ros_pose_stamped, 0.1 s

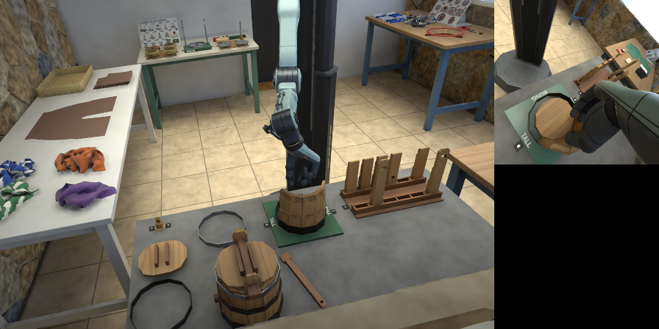R 549 293 200, 26 -7 -96, -88 39 -26, 30, tips 19 27 149, 30 75 149, 7 76 149, -13 48 80. Base. Camera 1407 756 935, -65 -52 -56, -58 81 -8
pose: {position: {x: 0.5489, y: 0.2928, z: 0.2001}, orientation: {x: -0.542, y: 0.830, z: -0.099, w: 0.089}}
gripper: {position: 0.0299}
thumb: {thumb_x: 0.0190, thumb_y: 0.0266, thumb_z: 0.1488}
index: {index_x: 0.0301, index_y: 0.0755, index_z: 0.1491}
middle: {middle_x: 0.0075, middle_y: 0.0757, middle_z: 0.1486}
ring: {ring_x: -0.0133, ring_y: 0.0483, ring_z: 0.0796}
base: {forward: 0.0000, left: 0.0000, turn_left: 0.000}

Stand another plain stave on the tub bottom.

pose: {position: {x: 0.5149, y: 0.3138, z: 0.2099}, orientation: {x: -0.447, y: 0.886, z: -0.094, w: 0.083}}
gripper: {position: 0.0285}
thumb: {thumb_x: 0.0190, thumb_y: 0.0326, thumb_z: 0.1488}
index: {index_x: 0.0312, index_y: 0.0793, index_z: 0.1504}
middle: {middle_x: 0.0078, middle_y: 0.0794, middle_z: 0.1498}
ring: {ring_x: -0.0130, ring_y: 0.0480, ring_z: 0.0797}
